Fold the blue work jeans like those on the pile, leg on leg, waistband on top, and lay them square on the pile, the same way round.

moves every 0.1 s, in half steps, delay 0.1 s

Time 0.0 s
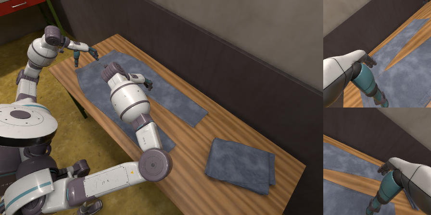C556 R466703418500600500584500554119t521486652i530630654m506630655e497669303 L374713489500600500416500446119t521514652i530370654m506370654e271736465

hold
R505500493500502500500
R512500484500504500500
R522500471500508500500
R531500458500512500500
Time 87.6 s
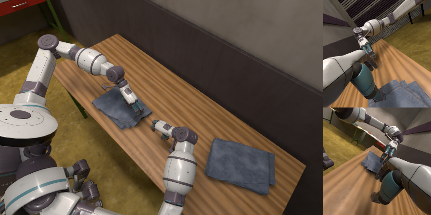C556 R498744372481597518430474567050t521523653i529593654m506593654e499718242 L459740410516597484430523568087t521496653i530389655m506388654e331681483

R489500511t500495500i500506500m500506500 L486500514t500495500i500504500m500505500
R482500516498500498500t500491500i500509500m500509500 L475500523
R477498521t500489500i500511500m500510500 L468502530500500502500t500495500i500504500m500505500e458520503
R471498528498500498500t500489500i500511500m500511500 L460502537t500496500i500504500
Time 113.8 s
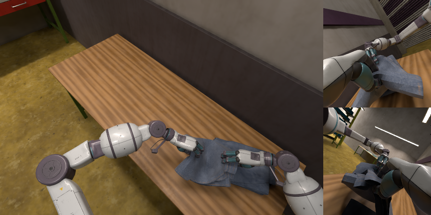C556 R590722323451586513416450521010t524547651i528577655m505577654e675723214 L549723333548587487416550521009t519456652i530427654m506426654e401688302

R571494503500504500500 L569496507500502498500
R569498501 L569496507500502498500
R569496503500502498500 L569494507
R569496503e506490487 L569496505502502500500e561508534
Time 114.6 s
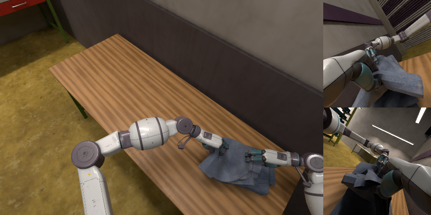C556 R619721324451586515418449525010t524547651i528577655m505577654e677722209 L578723336548587485417550525009t520456652i530427654m506426654e424690316

R563498502500502498500 L566496508502502500500
R559496501e504486498 L559498506
R553496501500502500500 L553496505
R542494501 L543496505500502498500
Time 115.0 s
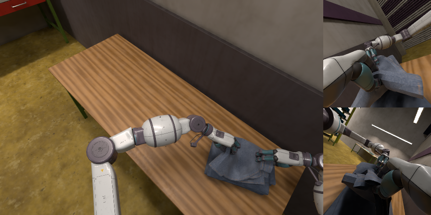C556 R633721325452586515418449526010t524547651i528577655m505577654e678721208 L592722338547587484417550526009t520456652i530427654m506426654e438689321

R534498502500502498500 L534496502
R526498501 L525498503
R520496499 L518494502e517504504
Le508508503
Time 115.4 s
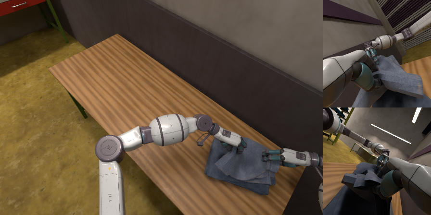C556 R640721325452586516418450527010t524547651i528577655m505577654e678720209 L599722339547586484418550527009t520456652i530427654m506426654e447690323

L502498498502500500500
hold
hold
hold
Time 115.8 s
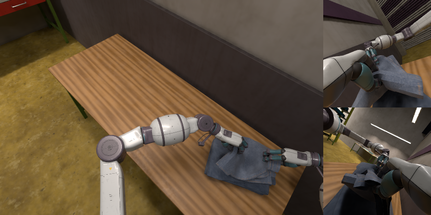C556 R640721325452586516418450527010t524547651i528577655m505577654e678720209 L600722339547587484418550527009t520456652i530427654m506426654e448691323

R502502500 L498500502
R502508502 L496506502
R501514506 L495512505
R501518506 L495518507
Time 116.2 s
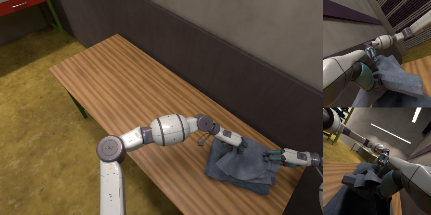C556 R641722326452586516418450527010t524547651i528577655m505577654e678720209 L600723339547587484418550527009t520456652i530427654m506426654e448691323

R501522506 L495522507
R503524506e498504500 L493524507
R505526505 L493526507
R506526503 L491526507
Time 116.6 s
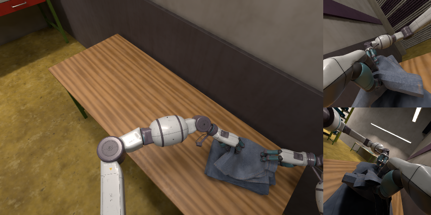C556 R641728327452586516418450527010t524547651i528577655m505577654e677722210 L599729341548587484418550527009t520456652i530427654m506426654e447694323

R504528503 L491528507
R506528501 L491526507
R508526499 L491528505
R511526494 L488526504
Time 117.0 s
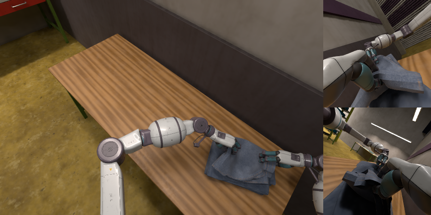C556 R643734328452586516418450527010t524547651i528577655m505577654e676725210 L597735342548587484418550527009t520456652i530427654m506426654e446698323

R511526493 L488526502
R511528493e503506490 L488526502
R509528493e503506490 L490528499
R507528493e502506488 L490528499
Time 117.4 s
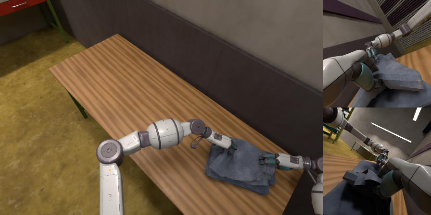C556 R645741327452586516418450527010t524547651i528577655m505577654e677727208 L594741343548587484418550527009t520456652i530427654m506426654e444702323

R507528493e501510492 L490528497
R507528493 L490528497
R503526496 L494526499
R501522496 L496522499
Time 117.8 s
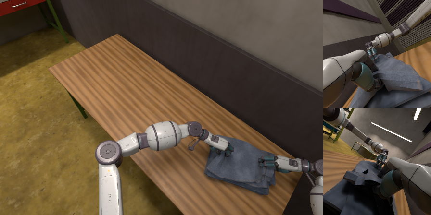C556 R647747325452586516418450527009t524547651i528577655m505577654e677730206 L592748343548587485418550527009t520456652i530427654m506426654e442706322

R502516498 L498516496
R500514498 L498512498
L500508498
hold
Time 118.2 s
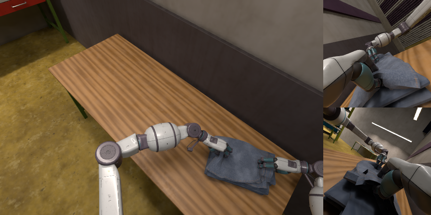C556 R647749325452586516418450527009t524547651i528577655m505577654e677731206 L592751342548587484418550527009t520456652i530427654m506426654e442707322

hold
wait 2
R502506500 L504504499
R504510499 L506508499
R506512499 L506510497
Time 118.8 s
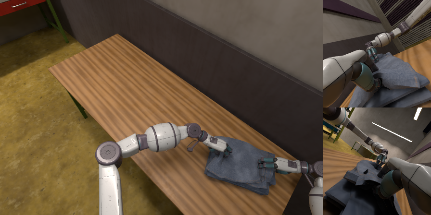C556 R648750325452586516418450527009t524547651i528577655m505577654e677731206 L592751342548587484418550527009t520456652i530427654m506426654e442708322

R506508497 L506510497
R502506498
hold
L504506499
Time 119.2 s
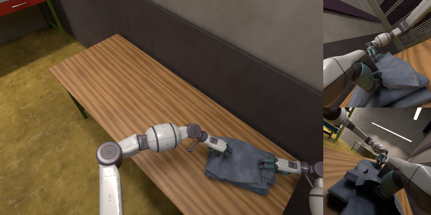C556 R648751324452586516418450527009t524547651i528577655m505577654e677731205 L592752342548587484418550527009t520455652i530427654m506426654e442708322

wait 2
R502500500t500519493i501481493m501495498 L498500500t504478492i500515494m500507497
R504496499t498497500i501500498m501508500 L494496501t502500499i500497499m499492500
R504494499t497473503i501521500m500521501 L494496501t502525502i500478501m499481501
R504496499t498464502i500522500m500525501 L494496501t501534501i500472500m500476500
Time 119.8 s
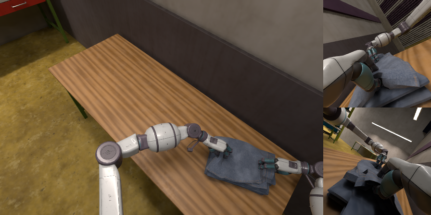C556 R649750324452586516418450527016t523544652i529579655m506582654e677731205 L592751342548587484418550527014t520457652i530424654m506421654e441708322

R504496498t499465500i500527499m500519500 L494496503t501534500i500471500m500480500
R504496498i500513499m500510499 L496496502t500518499i500486499m500486499
R506498499i500505500 L496496502t500506500
R506500499t500492499m500501500 L496498502t500502500
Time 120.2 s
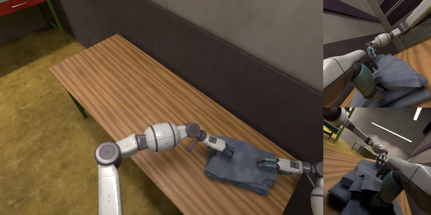C556 R650749324452586516418450526075t521510653i530606654m506605654e677731206 L590750342548587484418550527075t521491653i530394654m506397654e441707322

R506500499i500499500 L496498502i500501500m500499500
R506500499t500495500 L496498502t501500500
R506500499t500497500 L494498503t500498500
R506498497t500498500 L494498503
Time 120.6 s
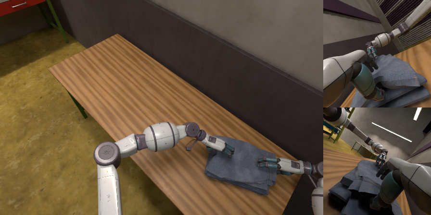C556 R651748324452586516418450526078t521507653i529605655m506605654e677730205 L590750343548587484418550527076t522492653i530395654m506395654e440707322

R506498497t500499500 L496496502
R506498499t500502501 L496496502
R506498499t500504501 L494496503
R506496497t500504500e503490496 L492498501
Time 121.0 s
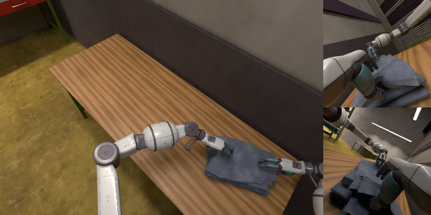C556 R652748323452586516418450527079t521507653i530605655m506605654e677730205 L589749343548587484418550527075t522490653i530395654m506395654e439707322

R508496497t500503500 L492498501
R508496497 L492498503
R508498497 L494496503
R510496497 L492496503
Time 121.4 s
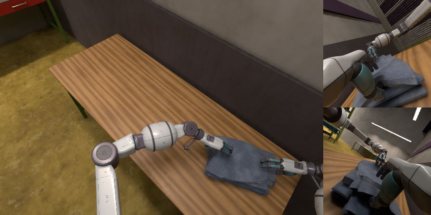C556 R653747323452586516418450527075t521510653i530605655m506605654e678729205 L587749344548587484418550527075t522490653i530395654m506395654e438707321

R510496497 L492498501
R510496497 L492498501
R510498497 L490498503
R512498496 L489496506
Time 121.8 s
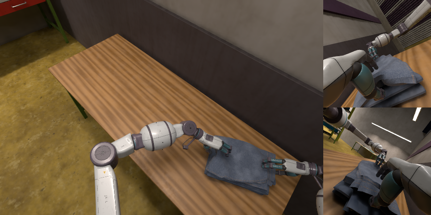C556 R656746322452586516418450527075t521510653i530605655m506605654e678728205 L585748344548587484418550527075t522490653i530395654m506395654e436707321

R514498496 L487498506
R514496496 L487500506
R516498496 L484500504
R517500494 L484500504
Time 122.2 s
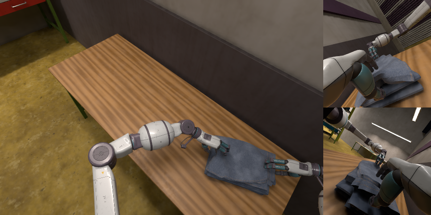C556 R659746321452586516418450526075t521510653i530605655m506605654e678728205 L582748346548587484418550527075t522490653i530395654m506395654e434707320

R519500493 L488500504
R519500493 L494502503
R521500493
R521502493 L498500500
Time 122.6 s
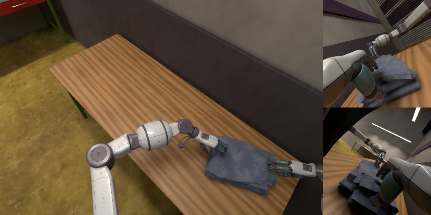C556 R663746319452586516418450527075t521510653i530605655m506605654e678728205 L580748346548587484418550527075t522490653i530395654m506395654e433707320

R514500496
hold
hold
hold
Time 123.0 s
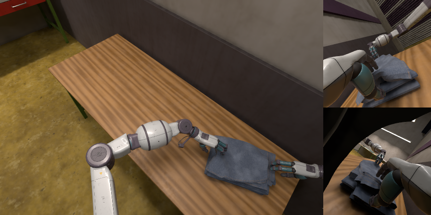C556 R665746319452586516418450526075t521510653i530605655m506605654e678727205 L580747346548587484418550527075t522490653i530395654m506395654e432707320

R512482496497502492500e506476497 L490484503503500508500
R523462491494502485500 L479464507504498516500
R530442486491506477500 L471446508507496521500
R532442484488512473500 L469442508508492527500
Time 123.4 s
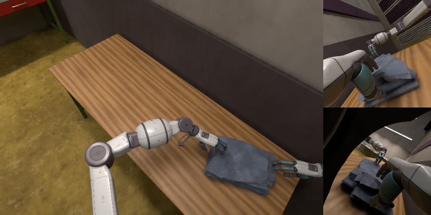C556 R669741318459590514415457529075t521510653i530605655m506605654e679720204 L577743348541590487414543527075t521490653i530395654m506395654e431697319

R532440484486520474500 L473442510506484528500
R528448484487526477500 L477446507504480528500
R524452485487528477500e515454464 L479452507504478528500
R520456485487528477500 L485456506506478528500
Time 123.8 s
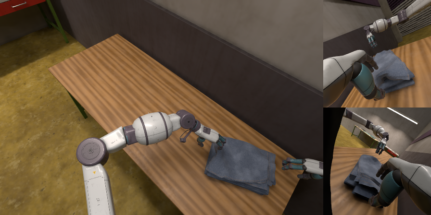C556 R676729314479597509415477547075t521510653i530605655m506605654e683710198 L570731350523597494404524517075t521490653i530395654m506395654e431677316

R517462488489528477500 L489464506505478526500
R513472490489526479500 L493470505503478526500
R509482495492522485500 L497480504503482522500
R504492498494516489500 L500488502504488516500
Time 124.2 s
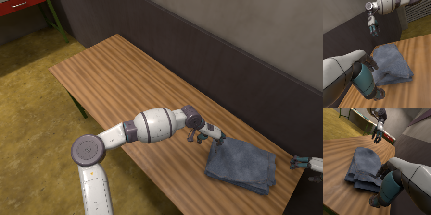C556 R680722311496600502424495565075t521510653i530605655m506605654e684704193 L567724351505600499400505501075t521490653i530395654m506395654e435662313

L500496502503492508500
R500498500500502498500
L500500500
hold
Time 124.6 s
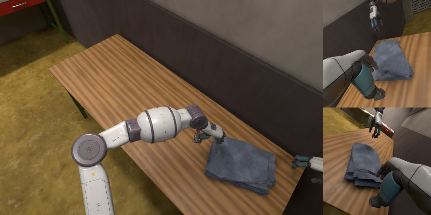C556 R681721311500600501427499569075t521510653i530605655m506605654e684703192 L566723351500600500400500496075t521490653i530395654m506395654e436659312

R498500500
R493502505498498498500 L506502497500502500500
R483502510498496496500 L511504494
R470502518495494495500 L517508494500502500500
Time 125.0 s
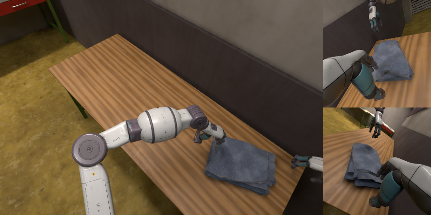C556 R679722312501600500426501568075t521510653i530605655m506605654e684703194 L568723351500600500400500497075t521490653i530395654m506395654e437659312

R462502521495492495500e492492529 L521510491500504500500
R455504526495490493500e490488532 L525512489500504500500
R453506526495490491500 L529516488500504500500
R449510527493490491500 L529520488500506500500
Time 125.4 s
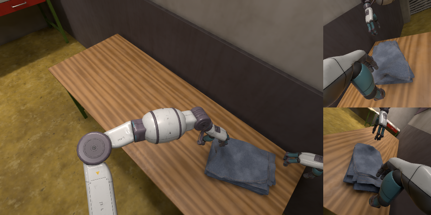C556 R671722316506600497423507563075t521510653i530605655m506605654e683702199 L572725349500600500400500500075t521490653i530395654m506395654e440659313

R453510524493488491500 L525520491
R455512524493488491500 L521522491500504500500
R458514522493488491500 L519522491500506500500
R462516519495488491500e486494534 L515524494
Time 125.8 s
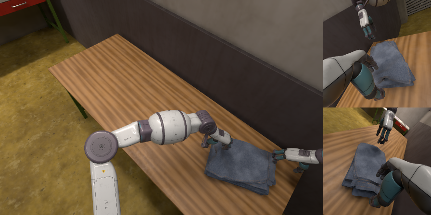C556 R661725322514599491418517554075t521510653i530605655m506605654e678701210 L578731346499600500400499504075t521490653i530395654m506395654e447661316

R464518517495490491500e488492530 L511526494500502498500
R466520515493490491500e486492532 L509528495
R468522514493490493500 L508530497
R471528512497494494500 L508534499
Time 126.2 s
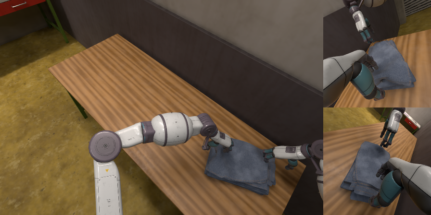C556 R654729325522597488415525547075t521510653i530605655m506605654e676700217 L580737346500600500400500505075t521490653i530395654m506395654e449664317

R475536509500498498500 L506536499
R481542507 L502534500
R488546504 L498532500
R498540500 L494528501
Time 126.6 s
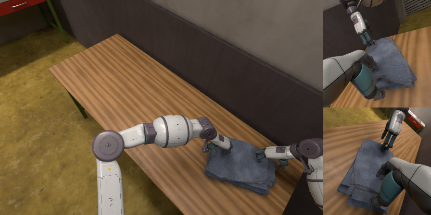C556 R649738327523597488415526546075t521510653i530605655m506605654e675704218 L581744345500600500400500505075t521490653i530395654m506395654e450667318

R508532497 L492522503
R509524495 L492516503
R509516495 L494512501
R506508497
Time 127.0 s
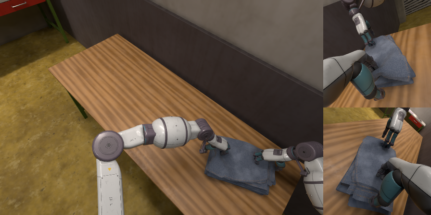C556 R651744326523597488415526546075t521510653i530605655m506605654e676706217 L580748346500600500400500505075t521490653i530395654m506395654e449668319

hold
hold
R504502499 L498502500
R510502499
R516502496e503494494 L496502502
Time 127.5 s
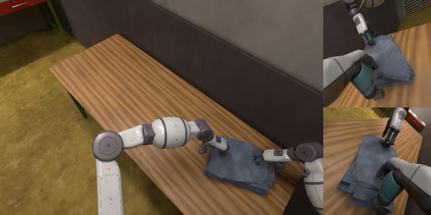C556 R652744326523597488415526546075t521510653i530605655m506605654e676707216 L579749346500600500400500505075t521490653i530395654m506394654e448669319

R521502493 L492502503
R525500491 L490504503i500500501
R527502490 L490504503
R527502490 L490504503
